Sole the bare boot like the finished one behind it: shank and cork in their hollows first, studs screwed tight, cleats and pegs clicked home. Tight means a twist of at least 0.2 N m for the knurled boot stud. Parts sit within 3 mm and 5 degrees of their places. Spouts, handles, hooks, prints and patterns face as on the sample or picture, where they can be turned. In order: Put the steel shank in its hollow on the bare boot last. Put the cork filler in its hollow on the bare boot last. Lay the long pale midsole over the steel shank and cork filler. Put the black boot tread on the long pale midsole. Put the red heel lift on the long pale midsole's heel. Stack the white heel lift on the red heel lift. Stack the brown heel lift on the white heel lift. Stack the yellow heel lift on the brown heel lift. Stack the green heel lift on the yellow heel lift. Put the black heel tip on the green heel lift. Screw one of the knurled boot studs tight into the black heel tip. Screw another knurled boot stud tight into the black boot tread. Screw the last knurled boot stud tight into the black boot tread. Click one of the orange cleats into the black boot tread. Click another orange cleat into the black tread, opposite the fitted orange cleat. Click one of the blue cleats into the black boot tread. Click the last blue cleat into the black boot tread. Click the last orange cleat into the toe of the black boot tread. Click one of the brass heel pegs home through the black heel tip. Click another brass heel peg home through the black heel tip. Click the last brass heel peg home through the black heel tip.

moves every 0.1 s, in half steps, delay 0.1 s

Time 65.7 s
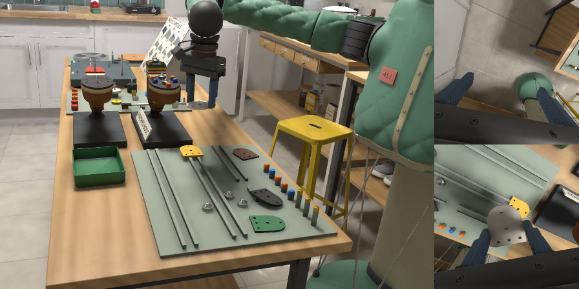C522 R491579520500600500421500561057e496523645 L601537366500600500456500590110e727495376

R409430571500578500500
R405446575501580501500
R401460580501580501500
R399474581500576500500
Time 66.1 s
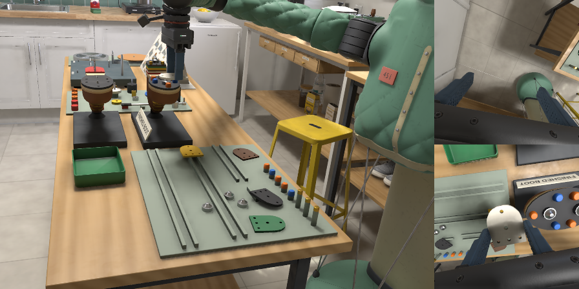C522 R469565537500600500474500597057e503518659 L601537366500600500456500590110e727495376

R397482581500576500500e514498526
R397486581500576500500
R397484581501576501500
R394484584501578501500
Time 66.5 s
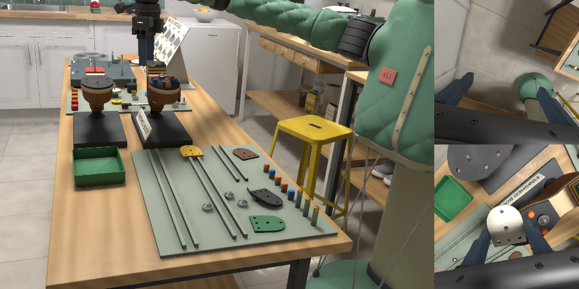C522 R447561554501600500530500595057e506518665 L601537366500600500456500590110e727495376

R397486581501576501500e500500500
R397488581500576500500e498496496
R398492580500576500500e495500490
R405506575501572501500e491502483
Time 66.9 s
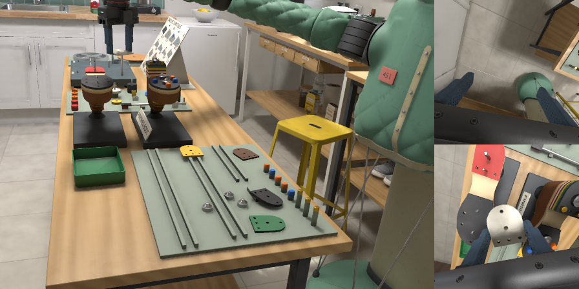C522 R425559570501600499576499565057e507518667 L601537366500600500456500590110e727495376

R412522571501568501500
R430530555500550503500
R446534543500534503500
R467524527501516501500
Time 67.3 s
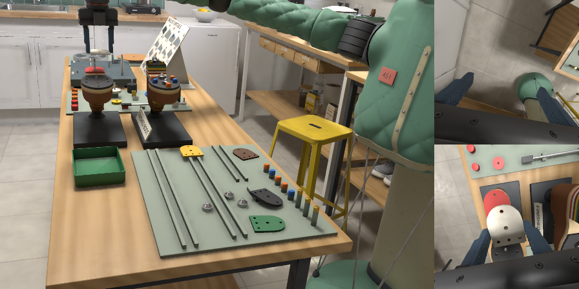C522 R411564582501600500594500534057e506519666 L600537366500600500456500590110e727495376

R481514515500506500500
R492504506
hold
hold
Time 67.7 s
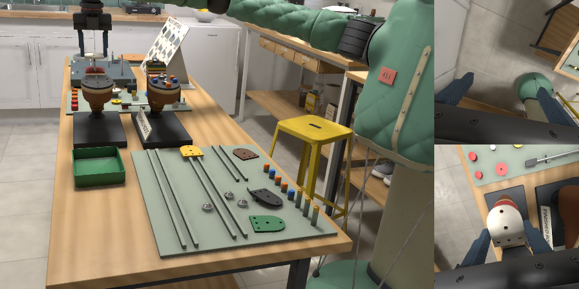C522 R407567585501600500596500529057e505521665 L600537366500600500456500590110e727495376

hold
hold
hold
R503498500
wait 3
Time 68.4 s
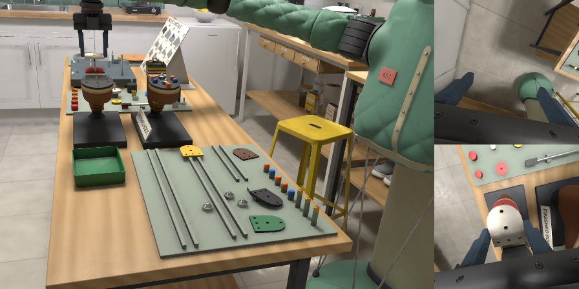C522 R407567584500600500596500529057e505521665 L600537366500600500456500590110e727495376

R503504503
R501510501
R501514501
R503514500
R503514503
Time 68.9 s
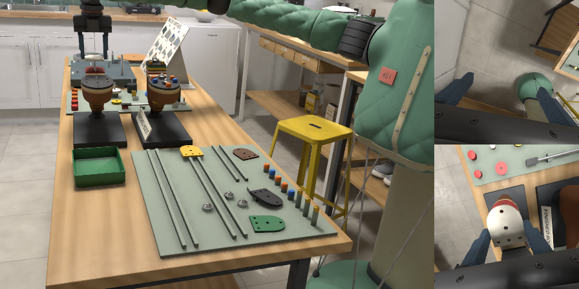C522 R407570584500600500596500529057e505522665 L600537366500600500456500590110e727495376

R501516501
R501522501
R501524501
R501520501
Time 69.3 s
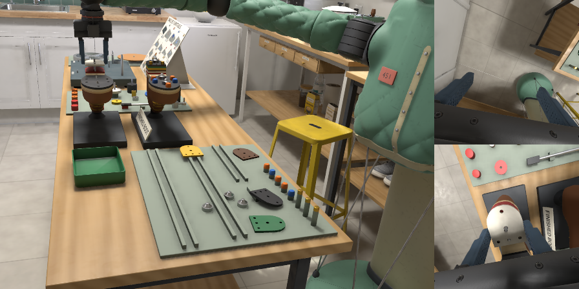C522 R407575584500600500596500529057e505524665 L601537366500600500456500590110e727495376

R501514501500500500510
R503506503
hold
hold
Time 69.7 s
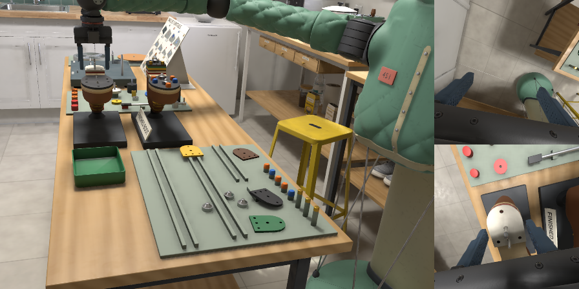C522 R407578584501600500596499529067e505525665 L600537366500600500456500590110e727495376

hold
hold
R501484501
R501470501499500501515
R503448500499498501500e495478485
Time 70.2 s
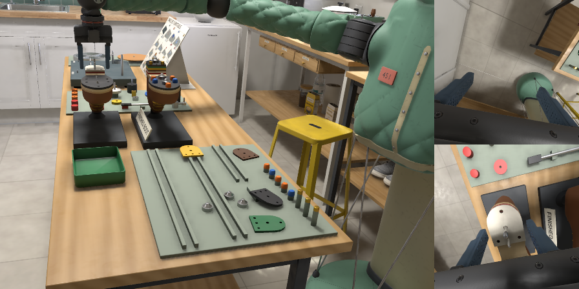C522 R407575584500600499596500529068e505524666 L600537366500600500456500590110e727495376

R508432500500494500500
R528422491500480500500
R553432478500468500500
R585454465500460500500
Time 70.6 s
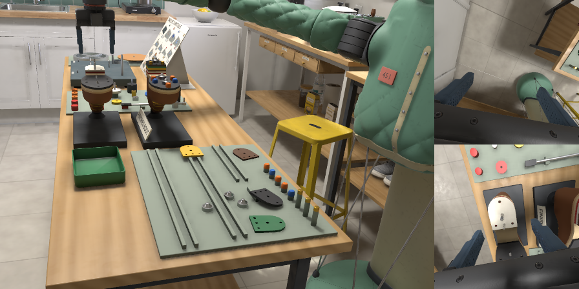C522 R412561582500600499591500541082e507519667 L600537366500600500456500590110e727495376

R609482457500456500500
R622498452500454500500
R623500451500456500500e510500518
R624502449501456499500e509498514
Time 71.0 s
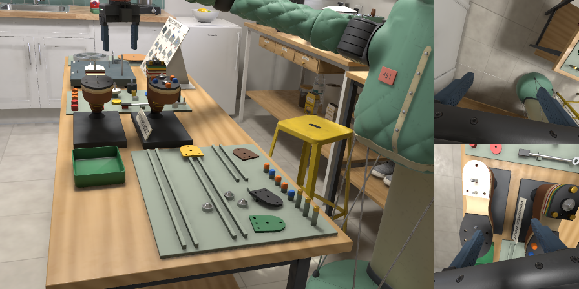C522 R433559573499600500576501565082e510519672 L601537366500600500456500590110e727495376

R621502449501456499500e504500507
R624508449499454499500e500504500
R626512448499454499500e499502499
R624514449499454499500e494502492
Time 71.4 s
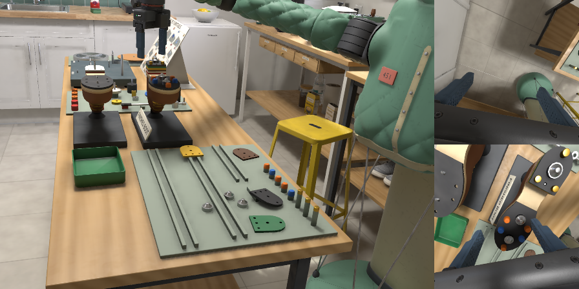C522 R458560562499600500551500586082e512519676 L601537366500600500456500590110e726495376

R624516449500454497500e490500485
R622522452500456497500e487502479
R620532451500454500500e482506475
R612548454499454499500e479510470
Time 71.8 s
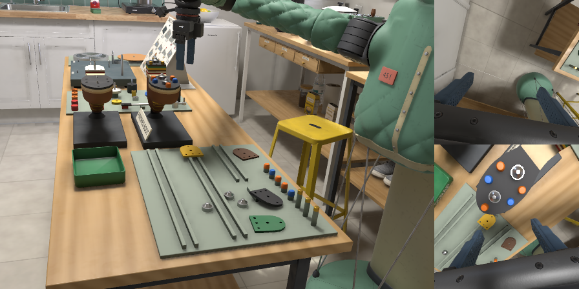C522 R486566550499600500517500599082e511519674 L601537366500600500456500590110e726495376

R603564460500454497500e476514467
R592582463500454497500e473522464
R584596466499452499500e472532460
R575602472499454499500e472538460
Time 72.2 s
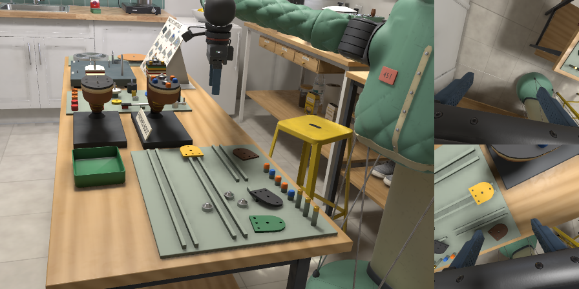C522 R504579542500600501487499599082e508521669 L601537366500600500456500590110e726494376

R571600474500456500500e470536456
R571600474500460500500e469538449
R566592474499464499500e471538446
R552574480497472500500e477534460
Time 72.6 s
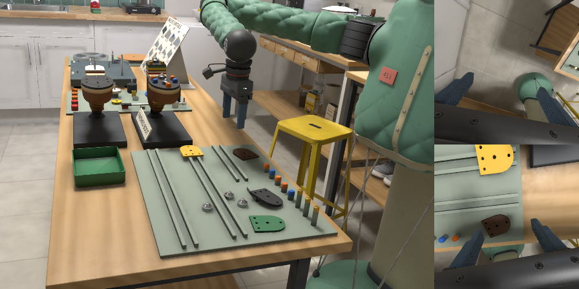C522 R519601536500600501457499590082e502529661 L601537366500600500456500590110e726494376

R543560486499480501500e480530462
R529540492500490500500e485522472
R518524495e489514476
R507508498499498499500
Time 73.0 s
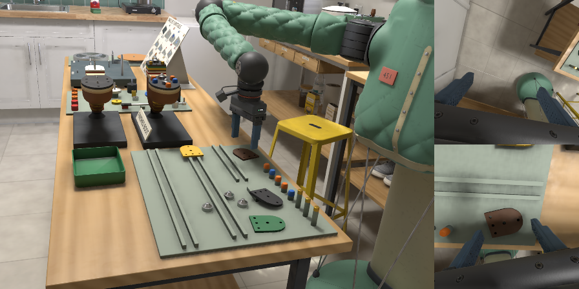C522 R526612533500600500446499584082e498534654 L601537366500600500456500590110e726494376

hold
hold
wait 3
R500498503
hold
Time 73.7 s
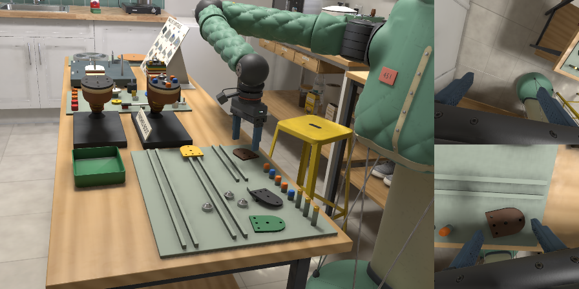C522 R527613533500600500446500584082e498535653 L601537366500600500456500590110e726495376

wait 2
R500508503
R500520503
R500526503
R501524501
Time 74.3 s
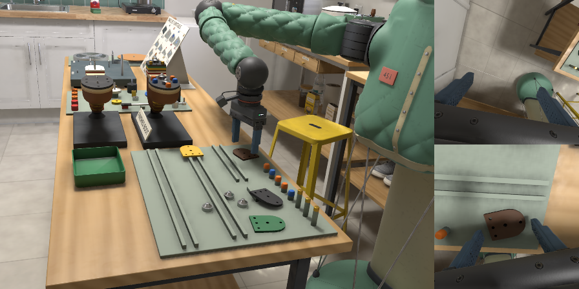C522 R527616533500600500446500584082e498536653 L601537366500600500456500590110e726494376

R503522503
R503518503
R500508503
hold
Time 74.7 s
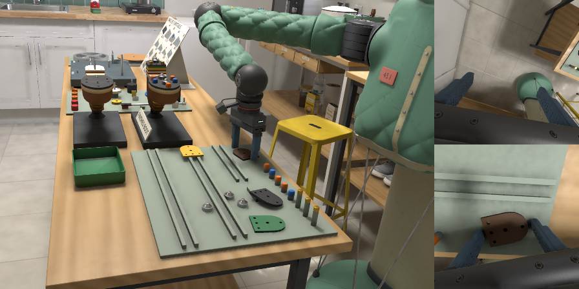C522 R527621533500600500446500584082e497539653 L601537366500600500456500590110e726495376

hold
R501498501500500500482
hold
hold
hold
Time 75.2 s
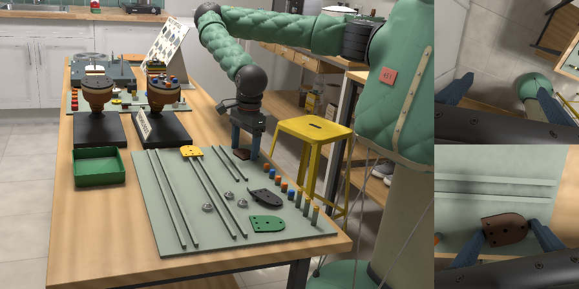C522 R527621533500600500446500584071e497539652 L601537366500600500456500590110e726495376

hold
hold
R500486503500500500493
R500472503500500500504e500484494
R496456504e502474504
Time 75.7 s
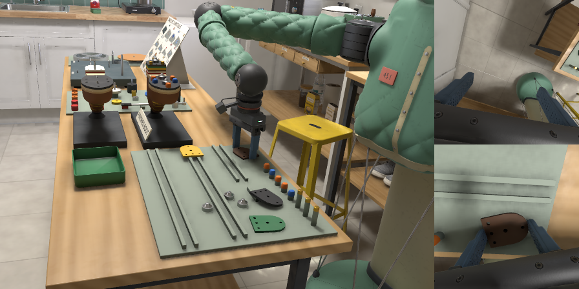C522 R527619533500600500446500584071e497539652 L601537366500600500456500590110e726495376

R490444507500502500500
R472430515500504500500
R453420524500506500500
R439408530500506500500e524462544
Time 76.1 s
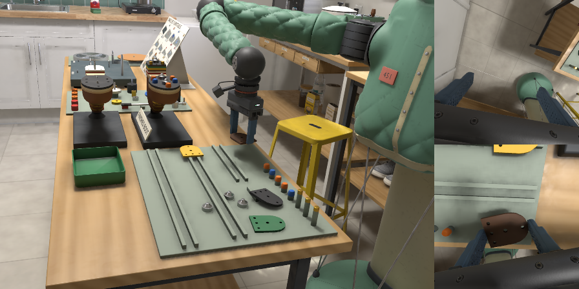C522 R521605535500600500448500585071e501532659 L601537366500600500456500590110e726494376

R432400532500506500500
R429396532500506500500
R428396534500506500500
R426400535501506501500e519470529
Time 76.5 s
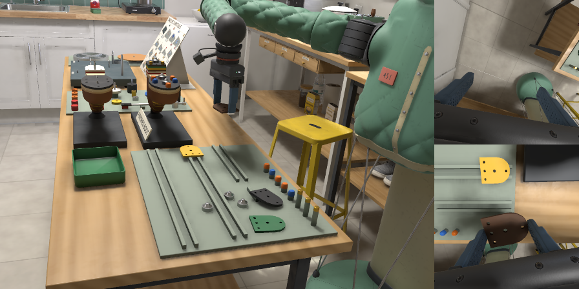C522 R506584542500600500451500587071e506525668 L601537366500600500456500590110e726495376

R422404537501508501500e516472521
R412418541500508500500e515484519
R401436547500506500500e513492518
R391454552499506501500e512496517
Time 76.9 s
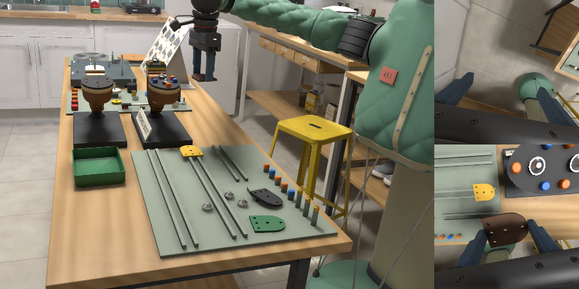C522 R491568549501600500456500590071e510521673 L601537365500600500456500590110e726495376

R384466553500508503500
R384478553500508503500
R383482552501506501500
R384486553500506500500
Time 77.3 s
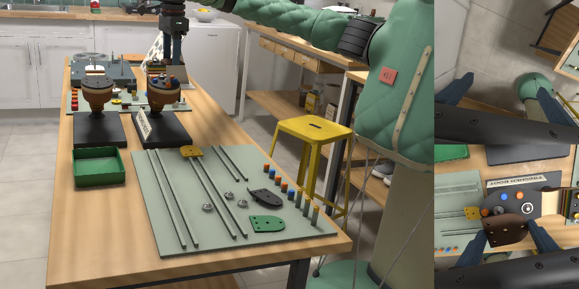C522 R464561561500600500460500592071e512521677 L601537366500600500456500590110e726495376

R381486553500506500500e491498486
R381490553500506503500e488496481
R383492552500506503500e484496474
R384496553501508501500
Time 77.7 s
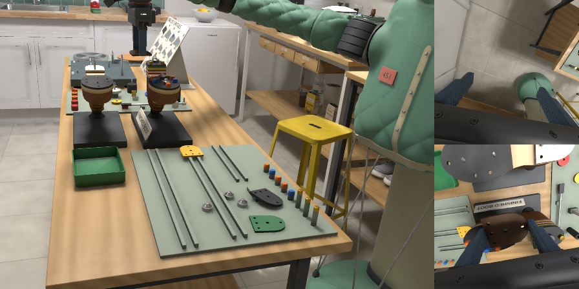C522 R439559572501600499464501593071e511521675 L601537366500600500456500590110e727495376

R383500555501508501500
R390512550500506503500
R402524543500506503500
R422532534
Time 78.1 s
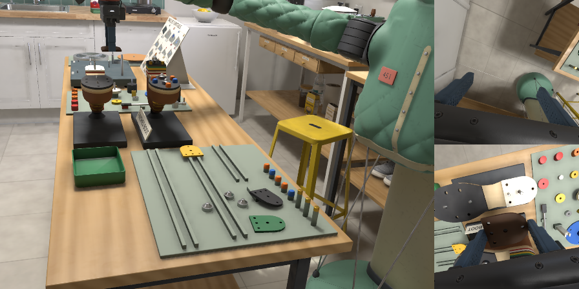C522 R416561582501600499469501595071e507522669 L600537366500600500456500590110e727495376

R440534526
R462526517
R479516511
R492504506
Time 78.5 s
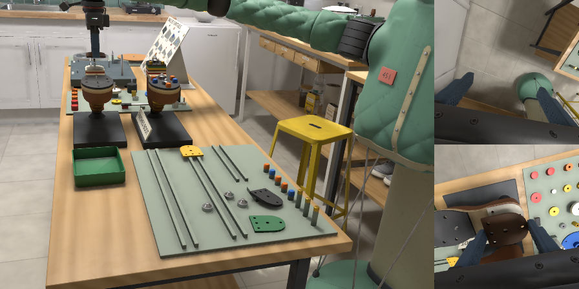C522 R407567586500600500470501595071e505524666 L600537366500600500456500590110e727495376

R499500501
hold
hold
R501498501500502500500
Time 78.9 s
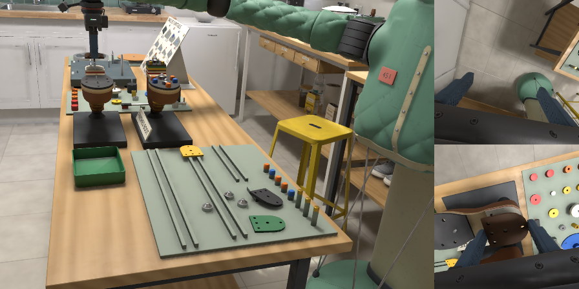C522 R406567586500600500470500595071e505524666 L601537366500600500456500590110e727495376

hold
R501500501e495494487
R503506500e495496487
R503510500e494504489
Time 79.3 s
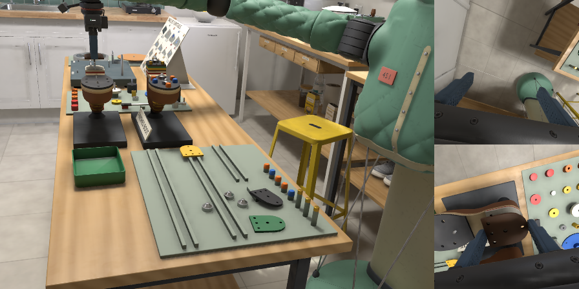C522 R406568586500600500471500596071e505523666 L600537366500600500456500590110e727495376

R501512501
R501512501
R503512503
R503514503
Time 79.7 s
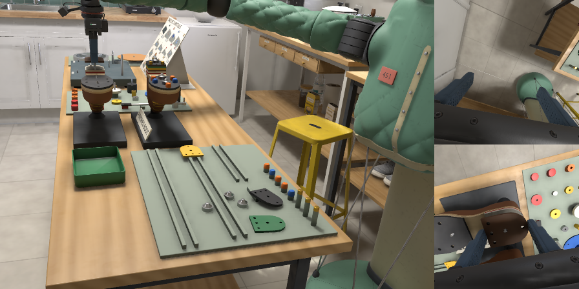C522 R406571586500600500471500596071e505524666 L600537366500600500456500590110e727495376

R501520501
R501522501
R501516501
R501508501499500501510
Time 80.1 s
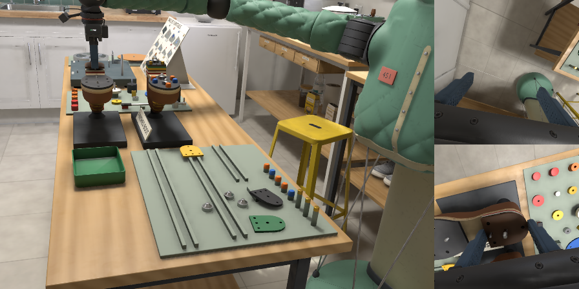C522 R406576586500600500471500596071e505526666 L600537366500600500456500590110e727495376

hold
hold
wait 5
R504496501
hold
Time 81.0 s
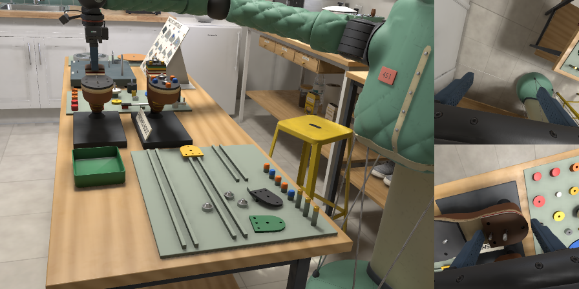C522 R406576586500600499471501596081e505526667 L600537366500600500456500590110e727495376

hold
R501498501
hold
R501496501
R501484501
R501470501500500500487
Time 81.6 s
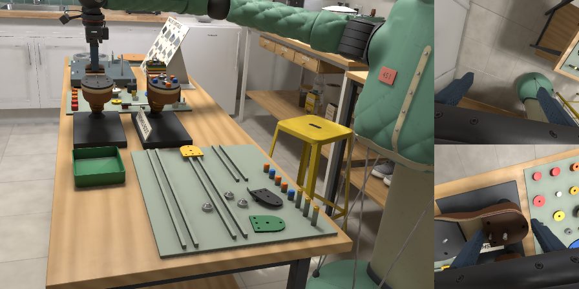C522 R406575586500600499471501596081e505526667 L600537366500600500456500590110e727495376

R506452500500496500500
R510438495500492500500
R528430482501480501500
R548436466501470501500
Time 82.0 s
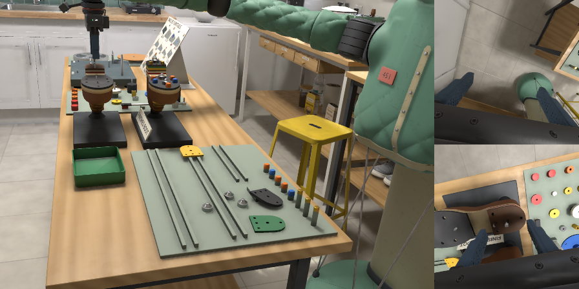C522 R407566585500600499467500594068e505524666 L600537366500600500456500590110e727495376

R575460449500462500500e500486497
R591484435499460499500e501490499
R601496427500458500500
R604502424501458499500
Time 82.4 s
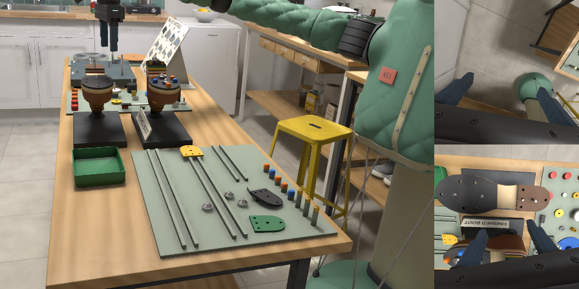C522 R423559574499600500443500582068e507520668 L601537366500600500456500590110e727495376

R604508424501456499500
R601512427499458499500
R602514429499458499500e490500482
R602516429499458499500e486494474
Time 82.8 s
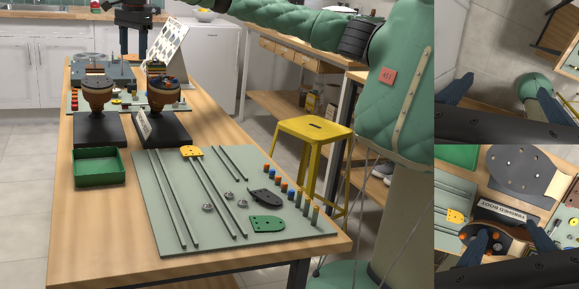C522 R447561556499600500418499557068e507521667 L600537366500600500456500590110e727495376

R601514427499458499500
R602518426501458499500
R595528430501458499500
R587542436499458499500
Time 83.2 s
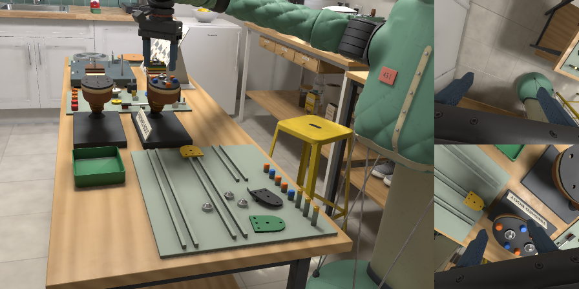C522 R465565542499600501406499533068e504520663 L601537366500600500456500590110e727495376

R573568448499458499500e479520464
R560592460499460499500e479530464
R555604464499458499500e479536464
R551602466500460500500
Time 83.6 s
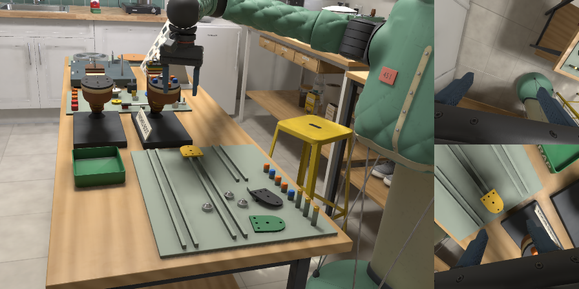C522 R481584530500600500400500499068e500526655 L601537366500600500456500590110e726495376

R546600469500462500500
R536594476499464499500
R521582489499472499500
R507566498499484501500e493528488
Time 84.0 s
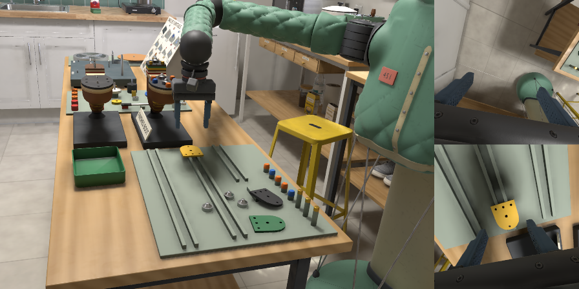C522 R488604524500600500403500474068e496534650 L601537365500600500456500590110e726495376

R500544503
R500524503500498500500
R501510501
hold
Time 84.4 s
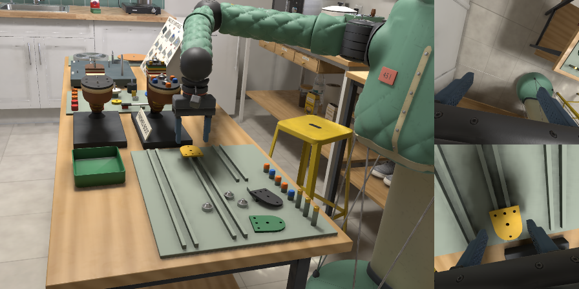C522 R489611524500600500404500471068e496536649 L601537366500600500456500590110e727495376

hold
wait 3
R499498504
hold
hold
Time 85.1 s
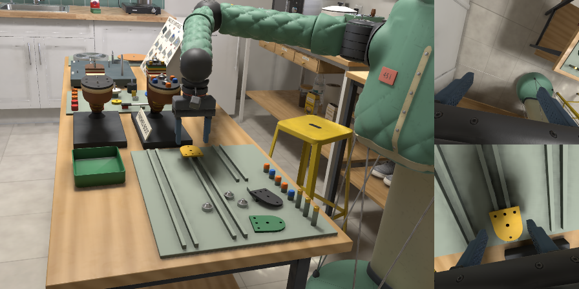C522 R488611524500600500404500471068e496537649 L601537366500600500456500590110e727495376

hold
R500508503
R500518503
R501526501
R501526501
